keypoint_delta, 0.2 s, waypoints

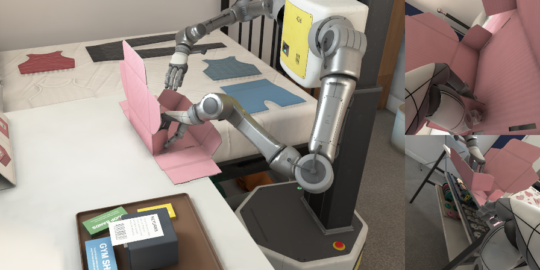R -95 809 1747, -14 94 -30, -18 -32 -93, 104, tips 7 -27 125, 25 129 124, 6 129 125, -11 129 121. L -115 778 1261, -44 88 -16, 73 25 -63, 0, tips 18 -44 133, 23 -57 134, 6 -57 134, -11 -59 130. Base. Camera 1578, 0 51 86, 100 -1 0

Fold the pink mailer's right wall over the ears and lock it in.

R501549508480502472479475484t500500500i500500500m500500500r500501499 L499506499501502502501502502t493475489i498520489m500511494r500501500 B500500500
